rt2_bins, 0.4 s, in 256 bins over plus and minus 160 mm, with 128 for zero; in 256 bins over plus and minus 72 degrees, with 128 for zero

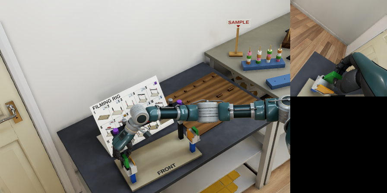R 788 -201 976, 2 0 -100, 94 35 2, 10, tips 15 34 124, 23 59 125, 6 60 125, -10 43 56, -22 41 51. Base. Camera 713 740 2085, -4 -77 -64, -98 15 -11

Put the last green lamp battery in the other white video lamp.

0 127 128 120 128 128 128 255 128 128 128 128 128 128 128 128 128 128 128 128 128 128 128 128 128 128
